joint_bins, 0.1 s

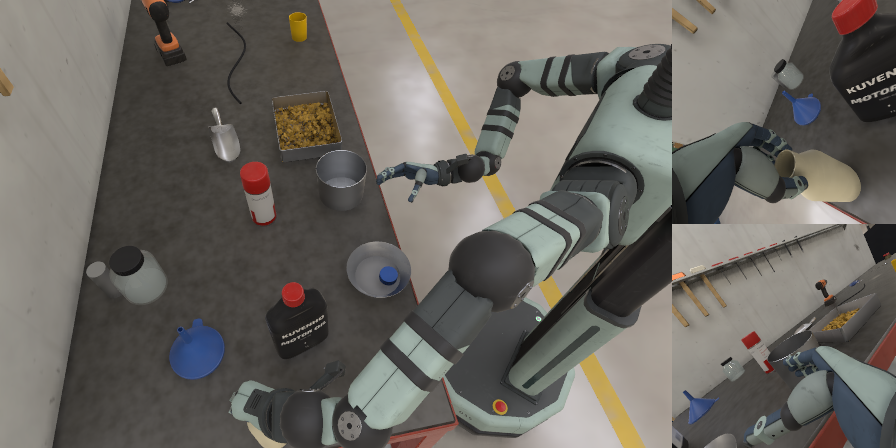R joints 63 17 52 103 -62 34 -44, 439 121 101, 18 98 -10, 98 -18 1, 81, tips 13 -11 103, 18 88 105, 4 89 105, -11 90 103. L joints 149 57 -62 62 -46 -27 -31, 357 704 173, 1 0 -100, -99 -17 -1, 33, tips 13 -16 104, 18 -61 105, 3 -62 106, -10 -54 102. Torso joints 786. Camera 161 775 910, 34 -48 -81, -83 -56 -1

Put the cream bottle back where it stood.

128 128 128 128 128 128 128 255 128 128 128 128 128 128 128 128 128 128 128 128 128 128 128 128 128 128 128 122 128 130 128 128 125 128 128 125 128 128 125 128 128
